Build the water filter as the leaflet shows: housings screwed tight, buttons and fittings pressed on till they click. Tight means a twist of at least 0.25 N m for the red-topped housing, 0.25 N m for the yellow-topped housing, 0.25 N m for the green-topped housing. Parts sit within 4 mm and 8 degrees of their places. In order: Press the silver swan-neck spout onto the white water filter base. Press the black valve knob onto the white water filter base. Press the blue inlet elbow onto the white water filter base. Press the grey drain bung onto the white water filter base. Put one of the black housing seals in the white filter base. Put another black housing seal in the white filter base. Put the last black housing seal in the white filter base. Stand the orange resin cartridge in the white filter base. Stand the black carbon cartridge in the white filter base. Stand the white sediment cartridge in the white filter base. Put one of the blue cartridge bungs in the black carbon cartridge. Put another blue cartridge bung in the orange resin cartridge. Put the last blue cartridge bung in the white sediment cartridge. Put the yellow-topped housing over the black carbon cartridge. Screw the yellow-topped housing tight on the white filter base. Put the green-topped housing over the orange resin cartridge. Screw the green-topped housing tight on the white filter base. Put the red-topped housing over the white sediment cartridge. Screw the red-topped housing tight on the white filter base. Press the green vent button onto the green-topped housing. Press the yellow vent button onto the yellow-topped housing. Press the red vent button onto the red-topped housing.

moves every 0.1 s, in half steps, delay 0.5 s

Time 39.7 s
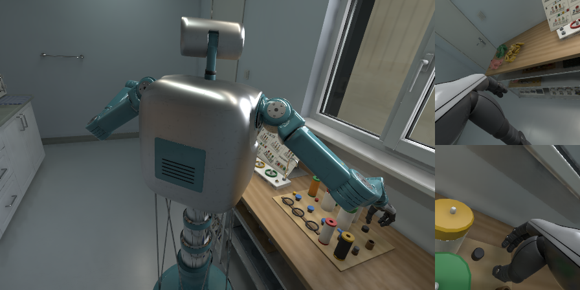C525 R678662429499600506600500504039t515520625i523574626m507573626e602589382 L411615560500600500461500408096t515512623i521394624m504394625e378598478

R500500500
hold
R500502503
R500518506
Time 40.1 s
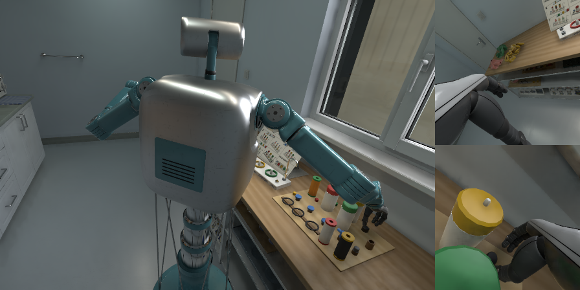C525 R680671435500600500597500522039t515520625i523574626m507573626e605591389 L411615560500600500461500408096t515512623i521394624m504394625e378598478

R499534508
R498536507
R500526503
R500514500
